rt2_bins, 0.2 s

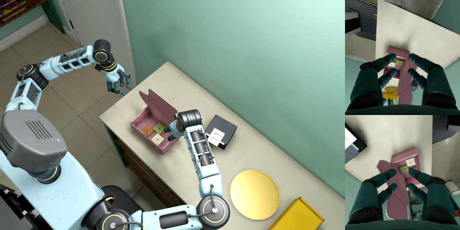R 485 -104 205, 6 29 -95, -93 35 5, 24, tips 18 -20 131, 19 20 131, -19 19 131, -19 -20 131. L 484 215 205, 3 -27 -96, 96 27 -4, 24, tips 19 20 131, 19 -20 131, -19 -20 131, -19 20 131. Base. Camera 111 -406 1270, 35 30 -89, 66 -75 1

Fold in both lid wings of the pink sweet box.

0 144 123 130 132 123 155 201 128 128 128 128 128 128 128 128 128 128 128 128 144 114 130 121 125 106 201 128 128 128 128 128 128 128 128 128 128 128 128 128 128 128
